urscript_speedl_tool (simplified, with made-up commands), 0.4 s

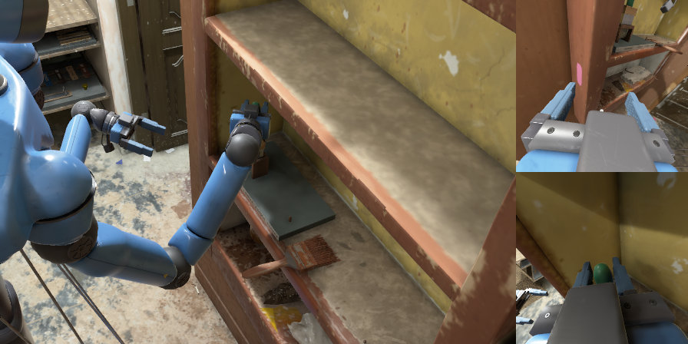R 29 860 1166, 14 18 97, 99 0 -14, 39. L -263 1072 1271, 94 24 -23, -24 0 -97, 94. Base. Camera 2235, 3 68 73, 100 -4 0

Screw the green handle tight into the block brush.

right: speedl(in_tool([-0.001, -0.032, -0.008, 1.53, -0.01, -0.27]), a=5)
right: rq_move(150)
left: speedl(in_tool([0.000, 0.000, 0.000, 0.00, 0.00, 0.00]), a=5)
left: rq_move(0)
set_base([0.000, 0.000, 0.000])
